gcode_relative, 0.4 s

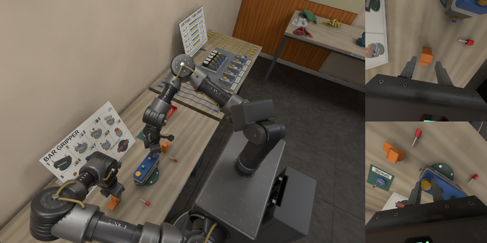R 450 -81 933, 0 0 -100, -74 67 0, 25. L 486 183 898, 0 0 -100, -100 -3 0, 48. Base. Camera 103 384 1886, 26 -59 -76, -86 -50 9

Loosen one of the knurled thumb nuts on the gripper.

T1 G91 G1 X0.5 Y0.8 Z0.1 A0.2 B-0.1 C51.6 S15.1
